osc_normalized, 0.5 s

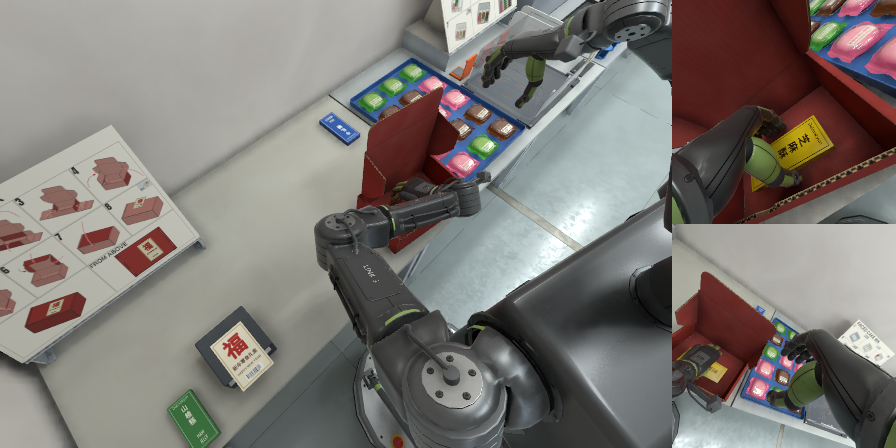R 418 -231 1133, 0 0 -100, 98 17 0, 60, tips 15 9 124, 21 84 125, 4 85 125, -12 85 122, -28 87 109. L 424 -100 799, 5 0 -100, -99 -13 -5, 70, tips 15 -4 124, 21 -89 125, 4 -89 125, -13 -89 122, -27 -90 109. Base. Camera 93 329 1597, 42 -24 -87, -49 -87 0

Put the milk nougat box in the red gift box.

[0.000, 0.000, 0.000, 0.000, 0.000, 0.000, -0.26, 0.000, 0.000, 0.000, 0.000, 0.000, 0.000, 0.000, 0.000, 0.000, 0.000, 0.000, 0.000, 0.000, 0.000, 0.000, -0.004, 0.010, 0.542, 0.000, 0.000, 0.000, -0.44, 0.000, 0.000, 0.000, 0.000, 0.000, 0.000, 0.000, 0.000, 0.000, 0.000, 0.000, 0.000, 0.000, -0.009, 0.000, 0.000, 0.000, 0.000]
